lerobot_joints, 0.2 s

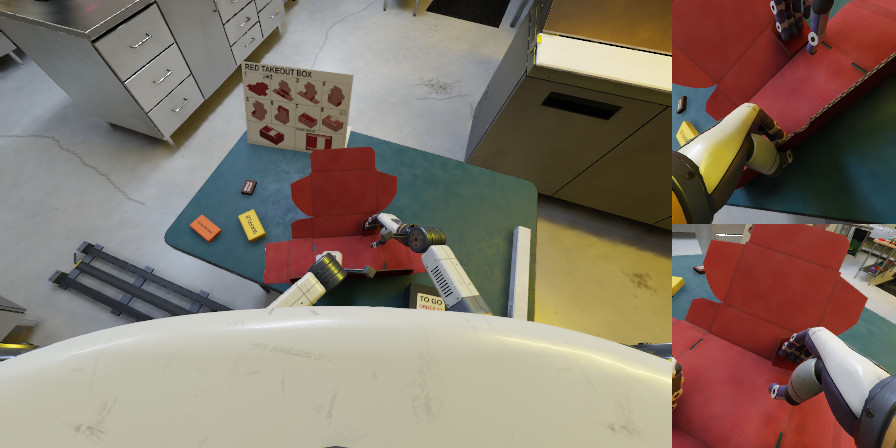R joints -1 15 -17 87 39 -41 3, 472 -117 804, -6 43 -90, 99 15 1, 47, tips 15 16 124, 21 77 125, 4 78 125, -12 78 122, -27 80 109. L joints -2 6 -46 91 -14 -69 49, 346 2 770, -24 0 -97, -97 2 24, 0, tips 15 -33 123, 18 -47 123, 4 -46 122, -12 -47 122, -27 -49 109. Torso joints 870. Base. Head 0 62. Camera 111 0 1563, 47 0 -88, 0 -100 0
{"right_j1.pos": -1.4, "right_j2.pos": 15.4, "right_j3.pos": -17.1, "right_j4.pos": 86.5, "right_j5.pos": 39.1, "right_j6.pos": -41.3, "right_j7.pos": 2.7, "right_grip.pos": 48, "right_thumb_x.pos": 15.0, "right_thumb_y.pos": 15.9, "right_thumb_z.pos": 124.3, "right_index_x.pos": 21.3, "right_index_y.pos": 76.9, "right_index_z.pos": 125.2, "right_middle_x.pos": 3.9, "right_middle_y.pos": 77.9, "right_middle_z.pos": 125.1, "right_ring_x.pos": -12.4, "right_ring_y.pos": 78.3, "right_ring_z.pos": 121.8, "right_little_x.pos": -27.3, "right_little_y.pos": 80.2, "right_little_z.pos": 109.1, "left_j1.pos": -1.9, "left_j2.pos": 6.1, "left_j3.pos": -45.9, "left_j4.pos": 90.9, "left_j5.pos": -13.9, "left_j6.pos": -69.3, "left_j7.pos": 48.9, "left_grip.pos": 0, "left_thumb_x.pos": 14.6, "left_thumb_y.pos": -33.3, "left_thumb_z.pos": 122.5, "left_index_x.pos": 17.9, "left_index_y.pos": -46.7, "left_index_z.pos": 123.0, "left_middle_x.pos": 4.3, "left_middle_y.pos": -46.0, "left_middle_z.pos": 122.4, "left_ring_x.pos": -12.5, "left_ring_y.pos": -47.4, "left_ring_z.pos": 122.0, "left_little_x.pos": -27.4, "left_little_y.pos": -48.7, "left_little_z.pos": 109.3, "t1.pos": 870.3, "forward.pos": 0.0, "left.pos": 0.0, "turn_left.pos": 0.0, "pan.pos": -0.1, "tilt.pos": 62.0}

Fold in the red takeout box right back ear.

{"right_j1.pos": -0.6, "right_j2.pos": 15.4, "right_j3.pos": -17.2, "right_j4.pos": 85.5, "right_j5.pos": 39.5, "right_j6.pos": -41.2, "right_j7.pos": 2.4, "right_grip.pos": 49, "right_thumb_x.pos": 15.2, "right_thumb_y.pos": 15.4, "right_thumb_z.pos": 124.5, "right_index_x.pos": 21.3, "right_index_y.pos": 78.1, "right_index_z.pos": 125.3, "right_middle_x.pos": 4.0, "right_middle_y.pos": 77.9, "right_middle_z.pos": 124.5, "right_ring_x.pos": -12.4, "right_ring_y.pos": 78.1, "right_ring_z.pos": 121.8, "right_little_x.pos": -27.1, "right_little_y.pos": 80.4, "right_little_z.pos": 108.9, "left_j1.pos": -1.7, "left_j2.pos": 6.0, "left_j3.pos": -45.8, "left_j4.pos": 89.4, "left_j5.pos": -14.0, "left_j6.pos": -68.4, "left_j7.pos": 49.1, "left_grip.pos": 0, "left_thumb_x.pos": 18.0, "left_thumb_y.pos": -55.8, "left_thumb_z.pos": 114.0, "left_index_x.pos": 19.3, "left_index_y.pos": -37.9, "left_index_z.pos": 118.9, "left_middle_x.pos": 4.4, "left_middle_y.pos": -44.4, "left_middle_z.pos": 122.1, "left_ring_x.pos": -12.4, "left_ring_y.pos": -47.2, "left_ring_z.pos": 121.9, "left_little_x.pos": -27.3, "left_little_y.pos": -48.7, "left_little_z.pos": 109.3, "t1.pos": 869.6, "forward.pos": 0.0, "left.pos": 0.1, "turn_left.pos": 0.0, "pan.pos": -0.1, "tilt.pos": 62.0}
